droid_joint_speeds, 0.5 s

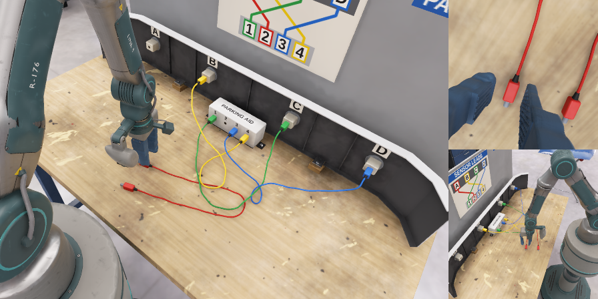R joints -18 36 131 -1 12 -89, 406 124 868, 0 0 -100, -95 -32 0, 33. Torso joints 243. Base. Camera 27 -359 1594, 57 35 -75, 60 -80 9

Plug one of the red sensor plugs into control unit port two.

[0.00, 0.01, 0.00, 0.00, 0.00, 0.00, 0.64, 0.000, 0.000, 0.000, 0.000]
